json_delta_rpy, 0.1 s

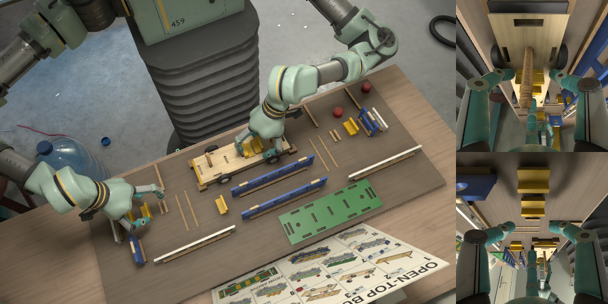R 423 -287 91, 0 43 -90, -87 45 21, 64, tips 0 -40 147, 35 20 146, -35 20 146. L 380 29 73, -1 -35 -94, 87 46 -18, 65, tips 0 41 146, 36 -21 147, -35 -20 147. Base. Camera 781 -131 914, -44 9 -89, 38 92 -9

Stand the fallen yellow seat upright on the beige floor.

{"left": {"position": {"x": -0.5, "y": -1.5, "z": 0.1}, "rotation": {"roll": 0.4, "pitch": -0.2, "yaw": 0.0}}}
